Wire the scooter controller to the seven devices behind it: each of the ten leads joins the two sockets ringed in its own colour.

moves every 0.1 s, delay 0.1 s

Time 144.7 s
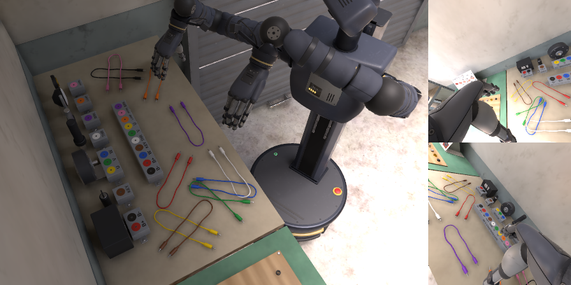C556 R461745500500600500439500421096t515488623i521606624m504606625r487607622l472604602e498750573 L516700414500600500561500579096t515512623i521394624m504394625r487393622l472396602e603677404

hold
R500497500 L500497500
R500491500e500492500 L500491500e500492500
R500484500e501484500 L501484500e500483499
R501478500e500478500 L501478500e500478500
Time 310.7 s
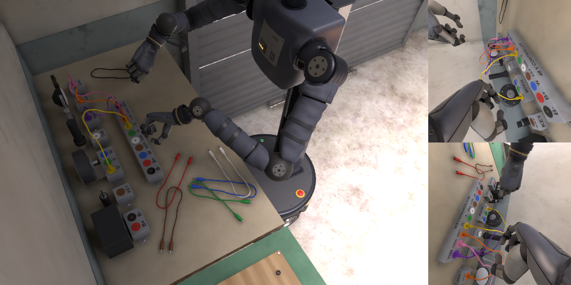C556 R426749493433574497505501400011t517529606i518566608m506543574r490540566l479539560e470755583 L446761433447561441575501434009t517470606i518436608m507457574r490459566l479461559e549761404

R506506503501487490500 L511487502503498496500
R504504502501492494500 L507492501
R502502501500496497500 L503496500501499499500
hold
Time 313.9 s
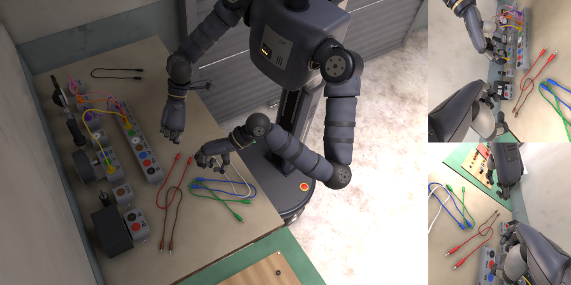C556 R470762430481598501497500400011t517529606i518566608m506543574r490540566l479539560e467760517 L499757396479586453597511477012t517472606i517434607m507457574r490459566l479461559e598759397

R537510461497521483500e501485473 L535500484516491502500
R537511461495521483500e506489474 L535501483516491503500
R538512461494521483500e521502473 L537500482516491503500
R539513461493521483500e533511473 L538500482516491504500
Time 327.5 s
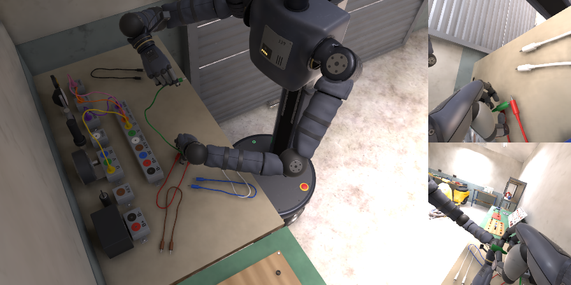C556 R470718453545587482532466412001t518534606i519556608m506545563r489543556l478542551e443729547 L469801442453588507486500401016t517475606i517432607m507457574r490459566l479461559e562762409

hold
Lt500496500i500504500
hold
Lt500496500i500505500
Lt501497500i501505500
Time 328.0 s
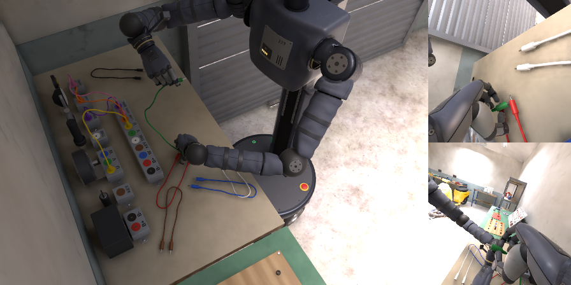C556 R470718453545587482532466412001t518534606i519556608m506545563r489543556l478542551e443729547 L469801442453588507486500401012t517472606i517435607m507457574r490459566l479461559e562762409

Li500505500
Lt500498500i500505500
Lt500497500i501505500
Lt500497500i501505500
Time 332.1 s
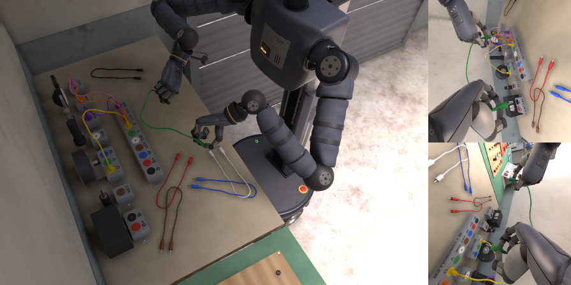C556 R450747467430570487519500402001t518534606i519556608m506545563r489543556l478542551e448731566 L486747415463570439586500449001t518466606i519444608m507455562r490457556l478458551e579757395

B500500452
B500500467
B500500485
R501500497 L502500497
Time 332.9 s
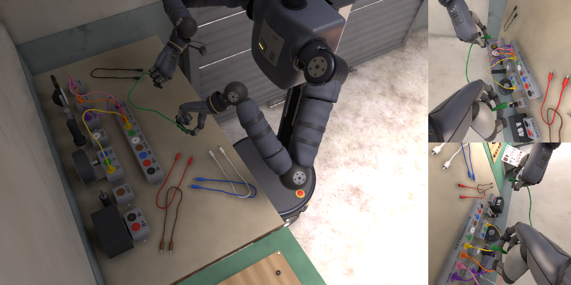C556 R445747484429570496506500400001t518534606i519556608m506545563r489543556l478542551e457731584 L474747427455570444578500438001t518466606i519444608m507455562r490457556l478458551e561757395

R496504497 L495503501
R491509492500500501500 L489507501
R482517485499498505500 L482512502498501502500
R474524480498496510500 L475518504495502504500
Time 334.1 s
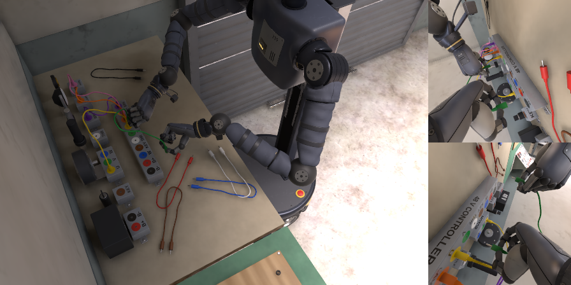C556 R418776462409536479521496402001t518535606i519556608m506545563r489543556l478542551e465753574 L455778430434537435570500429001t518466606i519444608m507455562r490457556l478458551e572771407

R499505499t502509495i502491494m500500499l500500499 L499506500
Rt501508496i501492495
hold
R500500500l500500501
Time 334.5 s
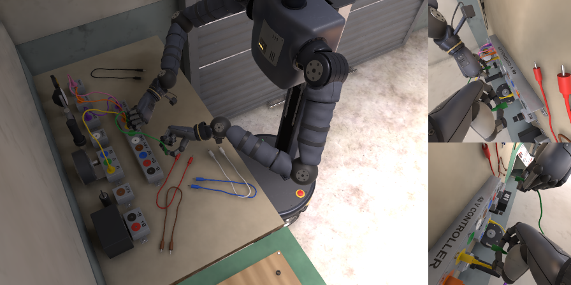C556 R418778462409536479521496402001t518534606i519556608m506545562r489543555l478542550e466753574 L455779430433536435570500429001t518466606i519444608m507455562r490457556l478458551e572772407

hold
hold
hold
R501505500501500500500
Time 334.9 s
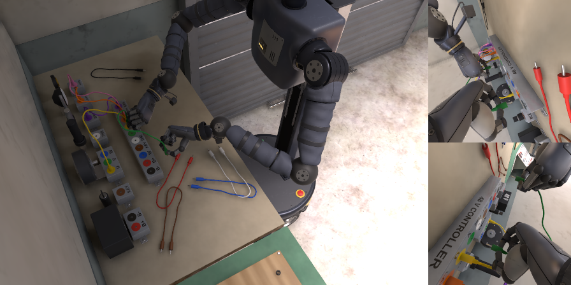C556 R417778462409536479521496402001t518534606i519556608m506545562r489543555l477542551e466753574 L455779430433536435570500429001t518466606i519444608m507455562r490457556l478458551e572772407

R501510500502500501500
R501513500502500501500
R500513500
R500513500501500500500e501502498
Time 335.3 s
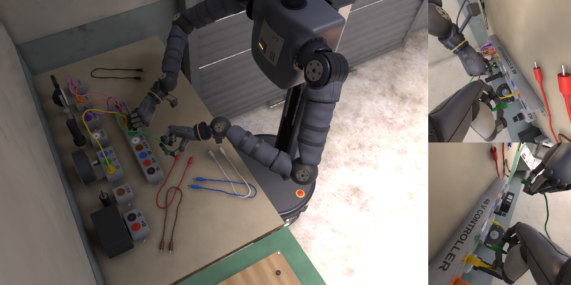C556 R418782462409536480521499402001t518534606i519556608m506545562r489543555l477542551e467755573 L455779430433536435570500429001t518466606i519444608m507455562r490457556l478458551e572772407

R501512500502500500500
R501508500
R501506500
R500504500
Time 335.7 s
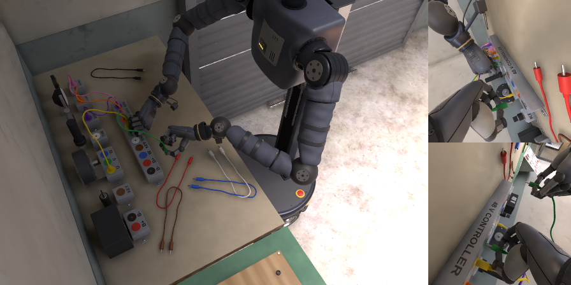C556 R418787462409536480521501402001t518534606i519556608m506545562r489543555l477542551e467756573 L455779430433536435570500429001t518466606i519444608m507455562r490457556l478458551e572772407

R500503500
R500503500
R500503500
R500504501
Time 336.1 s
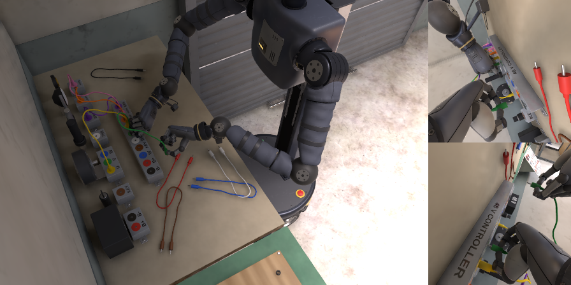C556 R418788461409536480521500402001t518534606i519556608m506545562r489543555l477542551e468757572 L455779430433536435570500429001t518466606i519444608m507455562r490457556l478458551e572772407

R501505501t501510495i502490494m500500501l501500500
Rt502512494i503488493
R500503501t502514493i503487492 L500501500
Rt503515492i504485491
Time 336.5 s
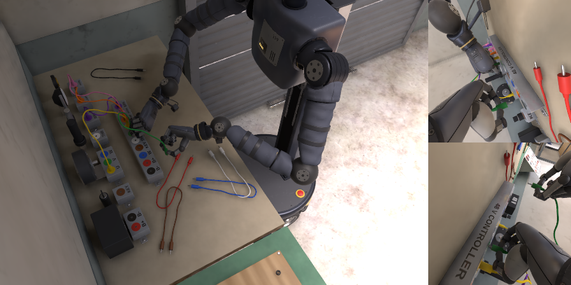C556 R418789461409536480521500402001t517535606i518556608m506545563r489543555l478542551e468757572 L455779430433536435570500429001t518466606i519444608m507455562r490457556l478458551e573772407

Rt503517490i504484489
Rt503518490i504483489
Rt504521487i505480486r500500501
R499504501t505528479i507474478
R499506501t505529478i507473476
R499507502t505530477i507472475
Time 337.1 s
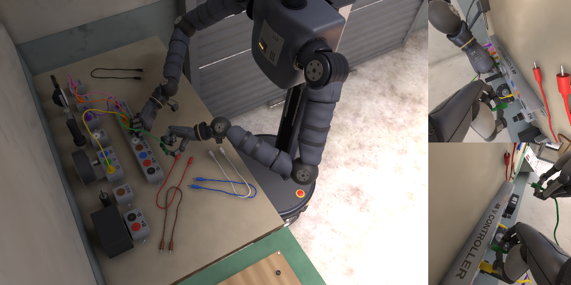C556 R418789462409536480521500402000t518535606i519556608m506545563r489543556l478542551e468758572 L455779430433536435570500429001t518466606i519444608m507455562r490457556l478458551e573772407

R500508503r500500499
R500511503
R501513503
R500514503
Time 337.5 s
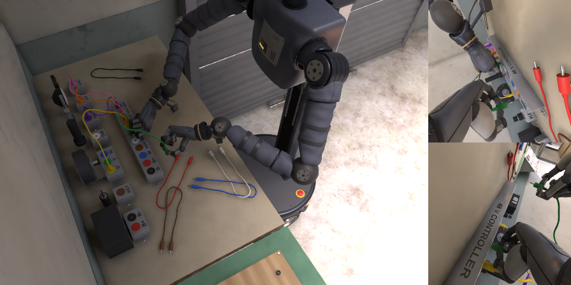C556 R418790462409535480521500402000t517537605i518558608m506545563r490543556l478542551e469758572 L455779430433536435570500429001t518466606i519444608m507455562r490457556l478458551e573772407

R499513502
R498516503 L499500500
R498518504
hold
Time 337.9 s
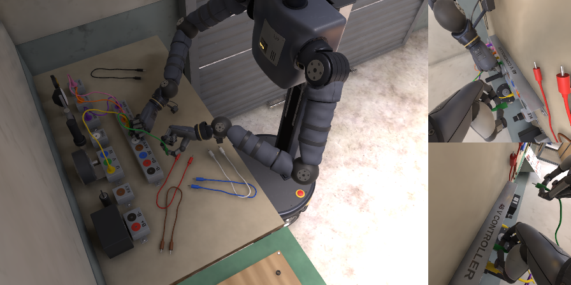C556 R418792462408535480521499402000t515538605i518559608m506545563r490543556l478542551e470760572 L455779430433536435570500429001t518466606i519444608m507455562r490457556l478458551e573772407

R499517503
R499516503
hold
hold
R500506500t505514491i504482490
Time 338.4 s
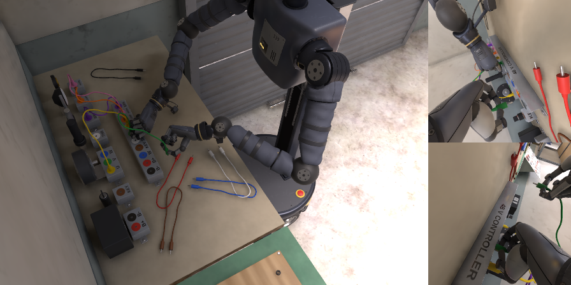C556 R417792463409535479521499402000t513539604i518559608m506545563r490543556l478542551e471760572 L455779430433536435570500429001t518466606i519444608m507455562r490457556l478458551e573772407

R501498497t501500500i500499500
R500497497t500499500i500501500
R501497498t499499499i500503500 L499498500
R504495500t499498500i499504500 L500491500
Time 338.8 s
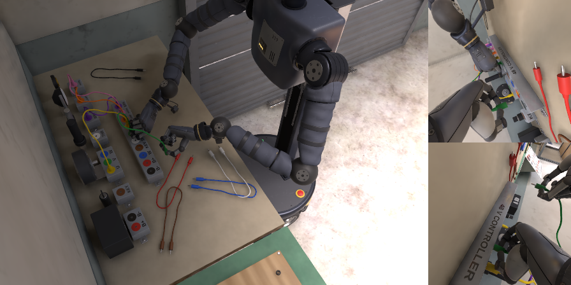C556 R418792462409536480521500402001t514536605i518560609m506545563r490543556l478542551e469759572 L455780430433536435570500429001t518466606i519444608m507455562r490457556l478458551e572772407

R509492500 L498482500
R514489502t500498500i500501500 L493466499
R518485505t502498500m500499504r500498504l500499503 L487451499
R524477506500500502500t503498501m500499506 L478447500501500501500
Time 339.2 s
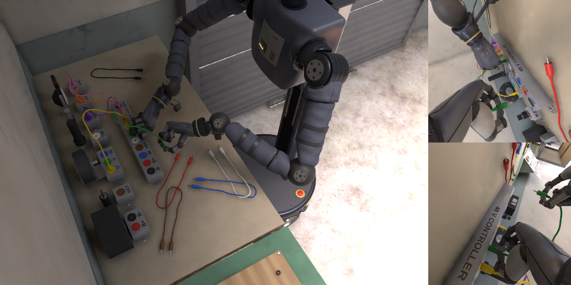C556 R421788462409536480521500402005t513534605i518563609m506545563r490543556l478542551e469758574 L453771430433536435570500429001t518466606i519444608m507455562r490457556l478458551e568769405

R527470506499499504500t503499501i500499499m500500506r500498507l501498506 L468452500
R522467508497498513500t502499501m500500506r500500504l501499503e504499513 L457464499
R512466510495498522500m500499505r500500504l500500503 L448476499501500500500
R497469512493497526500m500500502l500500502 L442489499
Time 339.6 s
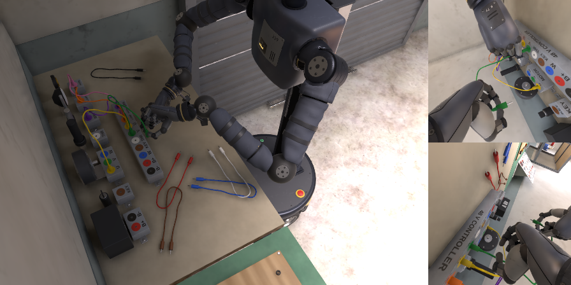C556 R432773466405522477523500403006t517532606i518562608m506544571r490541563l478540556e471758580 L436749429433536435570501429001t518466606i519444608m507455562r490457556l478458551e544758405

R483473514493496526500t501500500m500500502r500500502 L442499499
R475478515494495523500r500500502 L451510499500501501500
R472482514494495519500l501500501 L461518499501501502500t501492496
R470483514495496516500r500499501 L467524499
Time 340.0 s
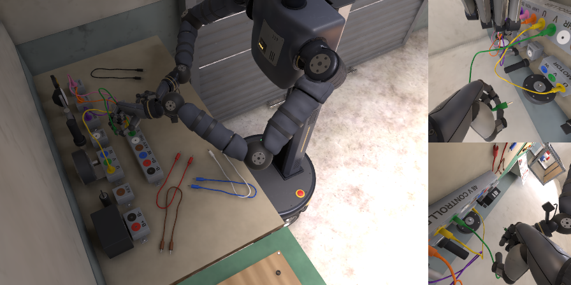C556 R426761471405488472528500404006t517532606i518562608m506544573r490541565l478540558e476759587 L415749429433536435570502429001t518466606i519444608m507455562r490457556l478458551e532753411

R464478516497495511500e494487510 L472536499
R455472520499493506500t500496500i500503500l500499501e479468514 L477548499
R451469522502493497500 L486550500
R454471521504494489500m500500501 L495543501
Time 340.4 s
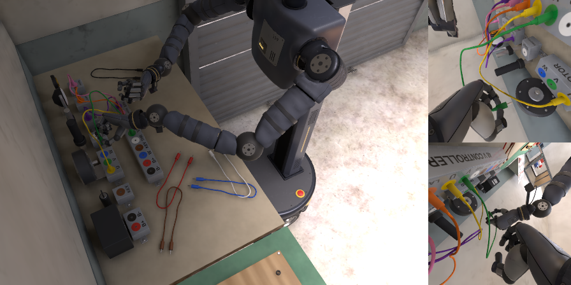C556 R407749479411472464538501407009t518530606i518564608m506544574r490540566l479539559e471749593 L401766428433536436570503429001t518466606i519444608m507455562r490457556l478458551e526756422

R466476516504496489500 L500529500
R478484510503497492500 L501518499
R489492505502499495500 L500509500
hold
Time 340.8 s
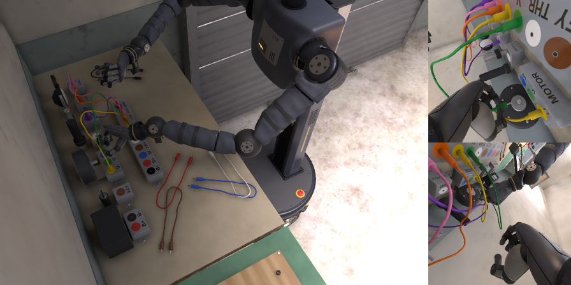C556 R394741485411485458543501410011t518528606i518565608m506544574r490540566l478539560e465736596 L400777428432536436570503428001t518466606i519444608m507455562r490457556l478458551e527758425

hold
L501500500
hold
hold
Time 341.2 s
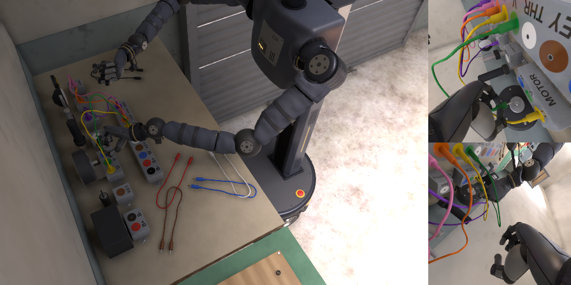C556 R393741485410487458543500410011t518528606i518565608m506544575r490540566l478539560e465735596 L400778429432536436570503428001t518466606i519444608m507455562r490457556l478458551e527758426

hold
R501499500
hold
hold
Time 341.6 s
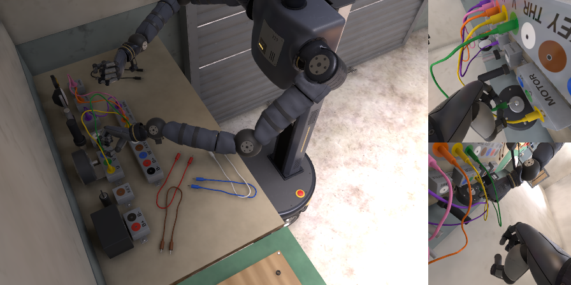C556 R393741485410487458543500410011t518528606i518565608m506544575r490540566l478539560e465735597 L400778429432536436570503428001t518466606i519444608m507455562r490457556l478458551e527758426

R500500500
hold
hold
L500505499
L500511499501500501500
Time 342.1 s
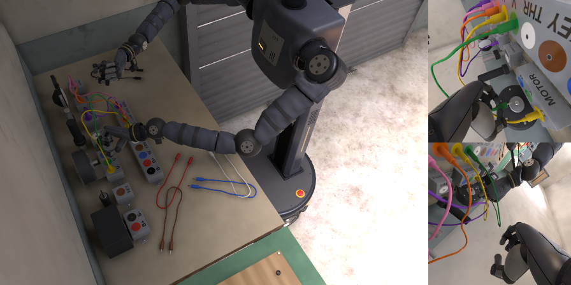C556 R393741485410487458543500410011t518528606i518565608m506544575r490540566l478539560e465735597 L400778428432536436570503428001t518466606i519444608m507455562r490457556l478458551e527759426

L500514500
L500513500
L500513500
L500513500501500501500
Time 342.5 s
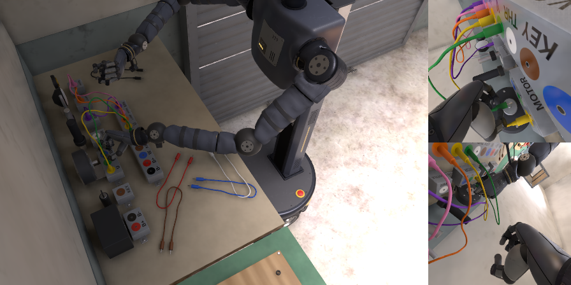C556 R393741485410487458543500410011t518528606i518565608m506544575r490540566l478539560e465735597 L400784428432536436570504428001t518466606i519444608m507455562r490457556l478458551e527760428

L500510500
L501506499
L501504500
L500504500
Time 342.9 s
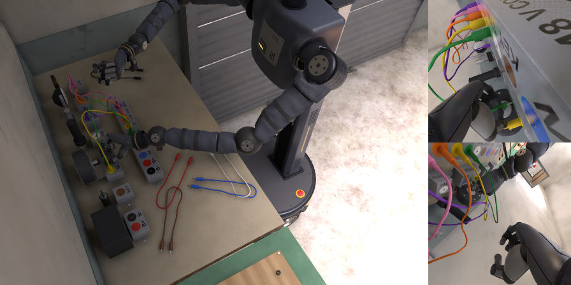C556 R393741485410487458543500410011t518528606i518565608m506544575r490540566l478539560e465735597 L400788428432536436570506428001t518466606i519444608m507455562r490457556l478458551e528762431

L500503501
L500503500
L500504500
L501504499
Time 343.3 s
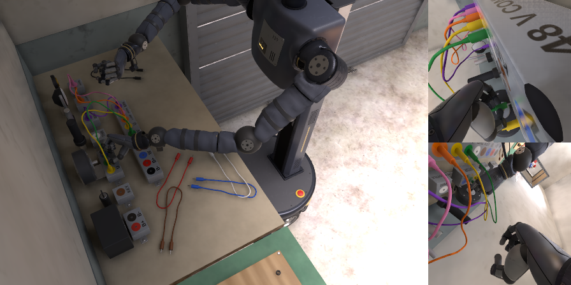C556 R393740485410487458543500410011t518528606i518565608m506544575r490540566l478539560e465735597 L400789428431536436569506428001t517466606i519444608m507455562r490457556l478458551e527762432

hold
hold
hold
hold
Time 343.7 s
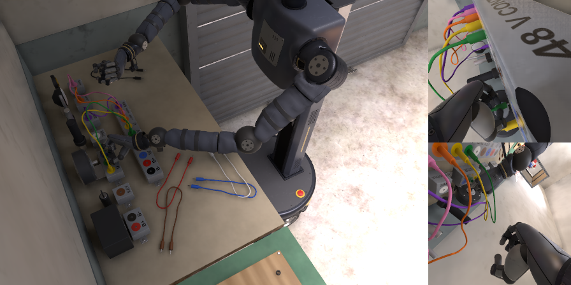C556 R393741485410487458543500410011t518528606i518565608m506544575r490540566l478539560e465735597 L400789428432536437569506428001t517466606i519444608m507455562r490457556l478458551e528762432

hold
hold
L500503499
L500504499t503484491i504516490m500500502r500500501l501501501
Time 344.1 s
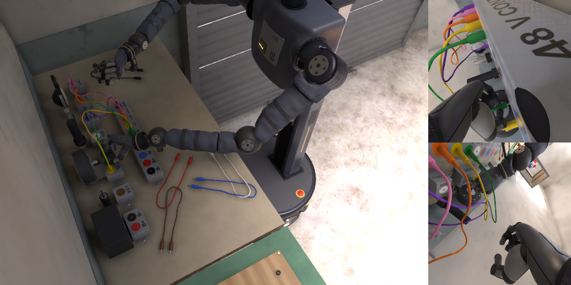C556 R393740485410487458543500410011t518528606i518565608m506544575r490540566l478539560e465735597 L400790428432536437569506428001t517466606i519444608m507455562r490457556l478458551e528762432

L500506498t504475483i506524482
L501509497t505471478i507527477m500500501
L502511497t506470478i507527477m500500499
L503512497r500499499l500499500
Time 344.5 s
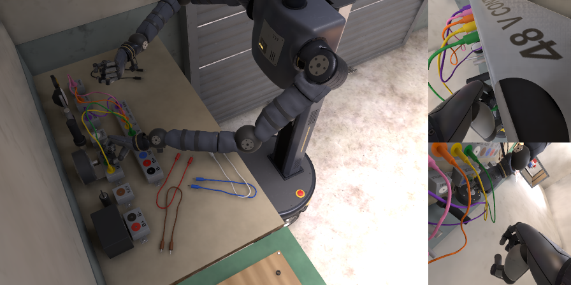C556 R393740485410487458543500410011t518528606i518565608m506544575r490540566l478539560e465735597 L400791428431535437569506428000t516464605i519444607m507455564r490458557l479459552e528763433

L502513497i507528476
L501513497
L502516496
L502518495
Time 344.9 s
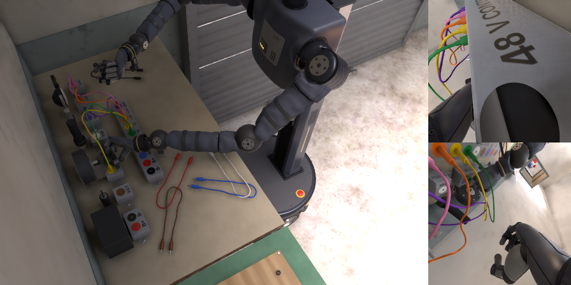C556 R394740486410487458543500410011t518528606i518565608m506544575r490540566l478539560e465735596 L400792428431535437569507428000t516463605i518442608m507455563r490457556l478458551e528763434

L502518495e501501501
Le501501500
L502517496
hold
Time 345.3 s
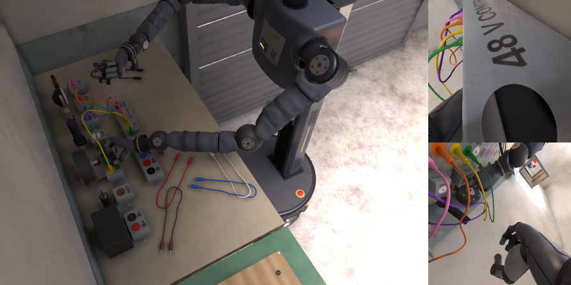C556 R394740486410487458543500410011t518528606i518565608m506544575r490540566l478539560e465735596 L400792428431535437569507428000t514462605i518442608m507455563r490457556l478458551e527763433

hold
L500507499t505485491i504518490
L499498501t501500500i500501500
L499497502t500501500i500499500
R501500500 L499497501t500502500i500497500
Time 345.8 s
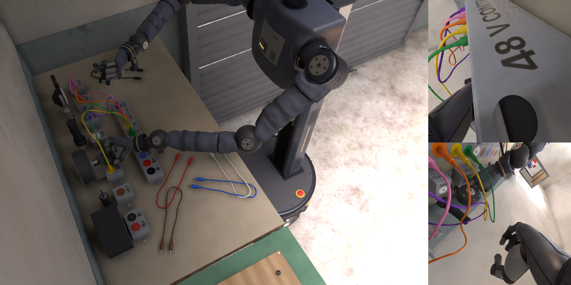C556 R393741485410487458543500410011t518528606i518565608m506544575r490540566l478539560e465735596 L400792428432536437570506428001t514464606i518442608m507455563r490457556l478458551e528762432

R508499505 L500497502t500503500i500496500
R514500509 L501496503t500502499
R518500510500501499500e514511512 L502496503t499501499
R520500509500502499500e513507513 L503497503
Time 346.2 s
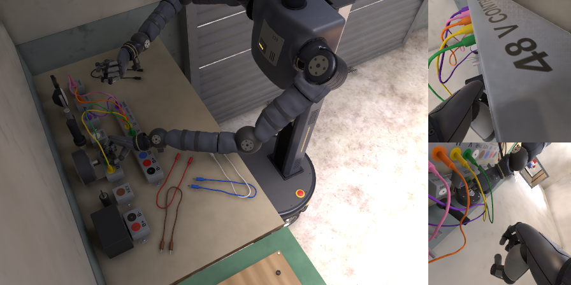C556 R397740488410487458542500409011t518528606i518565608m506544575r490540566l478539560e469738600 L401791429432536436570506428005t514467605i518438608m507455563r490457556l478458551e528763432

R520500508500503499500e508495514 L504497503
R518499507501505498500e500482511 L504496503
R512499504502508496500e493474506 L505496503t502501501m500501505r500502503l500502503
R507501503502511494500 L506496503t503501501m500500506r500501503l500501503
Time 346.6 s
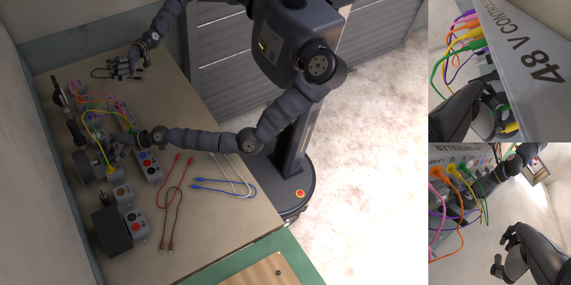C556 R405740492407491464536500407011t518528606i518565608m506544575r490540566l478539560e469731605 L402789431432536436570506428006t513467605i518437608m507456563r490457556l478458551e530764431

R505502503502513492500 L506495503t503501501m500500506r500502506l500501504
R506501503502515490500 L507492504t502500501m499500506
R509500502502519487500 L511488506m499501505r500500502e507502490
R511501503502521484500 L516484507r500500502l500500502
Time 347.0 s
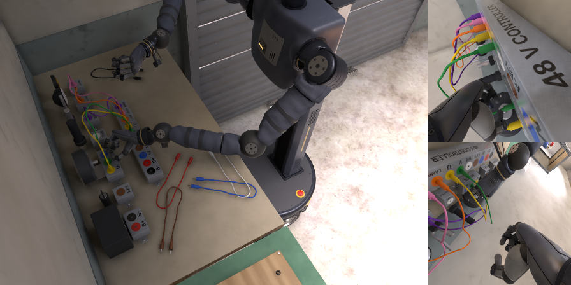C556 R407741493402502481519499402011t518528606i518565608m506544575r490540566l478539560e466726604 L405787432432536436570506428006t516468606i518437608m507456570r490459562l478460556e532765429

R511502503501521482500 L520480506t501500500r500500502
R511501503499519480500 L524477505i500501499
R512501503497517478500 L526474505r500500502l501500501
R513502504496515477500 L528473505501499498500
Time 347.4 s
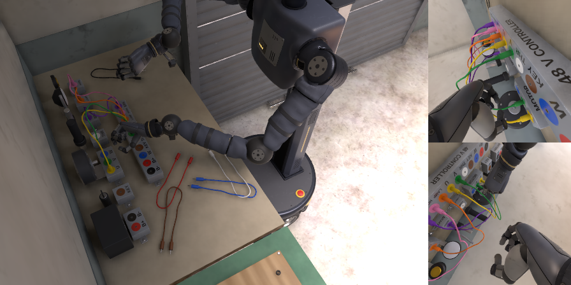C556 R412742496405528511488499401011t518528606i518565608m506544575r490540566l478539560e460725594 L413778435432536437569506428006t517468606i518437608m506457574r490459564l478460557e538766423

R512503504495511476500e493492490 L529475506504498494500
R513505503494505475500e497488500 L530476508506497491500r500501501l500501501
R513506502493499474500e502490508 L531477509508496489500
R512508501494493474500 L531479509509496488500
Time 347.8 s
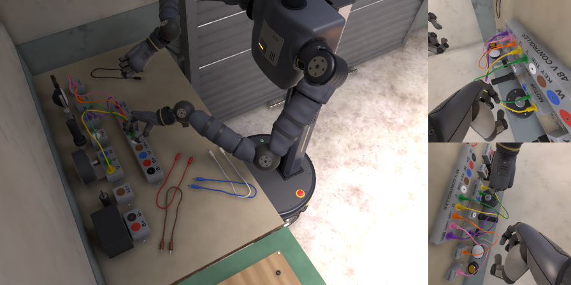C556 R420746498427565520473500404011t518528606i518565608m506544575r490540566l478539560e458721591 L428766438438547437572504431005t518468606i518438608m506457574r490460566l478460559e542765416

R512509500495488476500 L529481509509496489500
R512508499496486479500 L524484507508497491500t500504500i499497500l501500501
R510508498497486483500 L519486505506497493500
R508506498498488488500 L514490504504498495500
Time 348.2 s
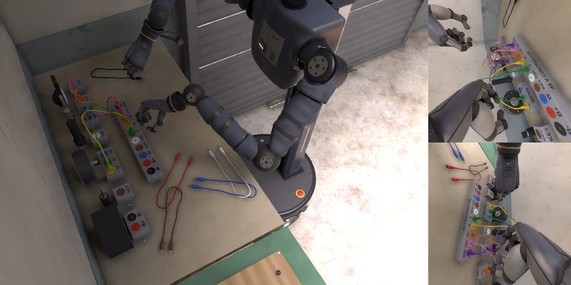C556 R426750497451587505491501400011t518528606i518565608m506544575r490540566l478539560e460719597 L441759442448563442575501434008t518470606i518436608m506457574r490460566l479461559e541764415

R506505498499492492500 L509494503i500499500
R504503499500495495500 L505497501501499499500
L502499500
hold
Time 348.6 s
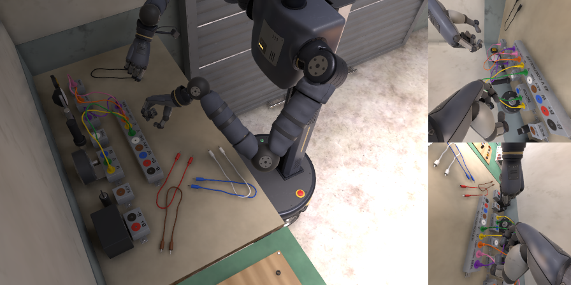C556 R428752496461592499503500400011t518528606i518565608m506544575r490540566l478539560e461719597 L445757443452566443577500436011t518472606i518435608m506457574r490460566l479461560e540763415

hold
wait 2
R500501501
hold
hold
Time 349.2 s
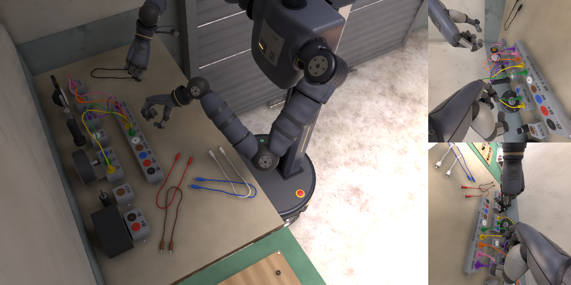C556 R428753496461592499503500400011t518528606i518565608m506544575r490540566l478539560e461719598 L445757443452566442577500436011t518472606i518435608m506457574r490460566l479461560e540763415

hold
Re500505498
Re501516496
Re502525493
Re503528491
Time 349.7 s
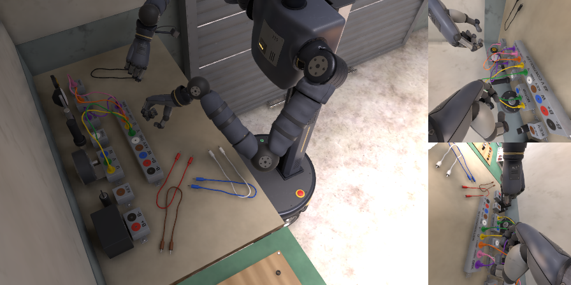C556 R428753497461592499503500400011t518528606i518565608m506544575r490540566l478539560e461722597 L445757443452566442577500436011t518472606i518435608m506457574r490460566l479461560e540763415

Re504529489
Re504529487 L501500500
Re505530485
Re506531482
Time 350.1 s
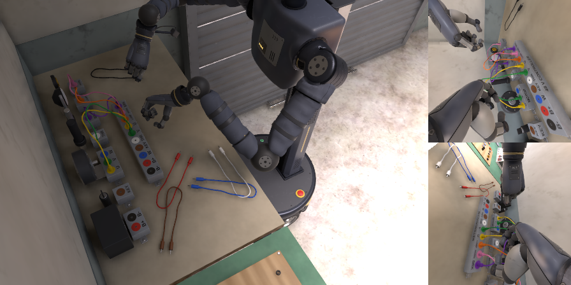C556 R428753497461592499503500400011t518528606i518565608m506544575r490540566l478539560e463738591 L445757443452566442577500436011t518472606i518435608m506457574r490460566l479461560e540763415

R500500499e507531479
Re508532476
Re509531473
Re510529470
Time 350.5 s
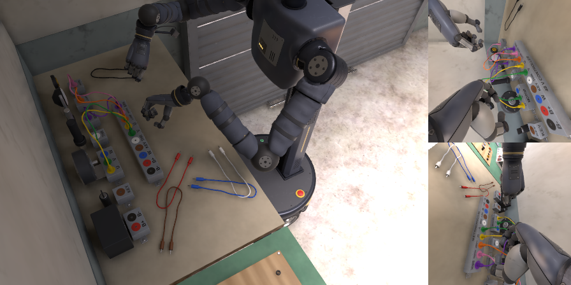C556 R428753496461592499503500400011t518528606i518565608m506544575r490540566l478539560e467753581 L445757443452566442577500436011t518472606i518435608m506457574r490460566l479461560e540763415

Re512527467
Re513525465
Re510518472
hold
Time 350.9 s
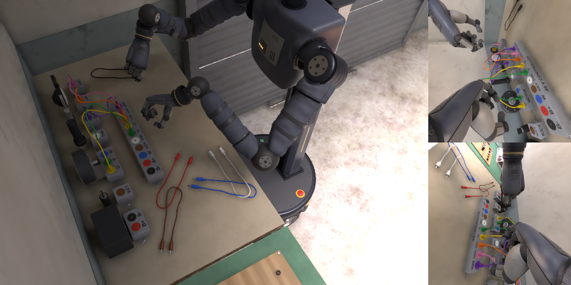C556 R428753496461592498503499400011t518528606i518565608m506544575r490540566l478539560e473763567 L445757443452566442577500436011t518472606i518435608m506457574r490460566l479461560e540763415

hold
R500499501
hold
hold
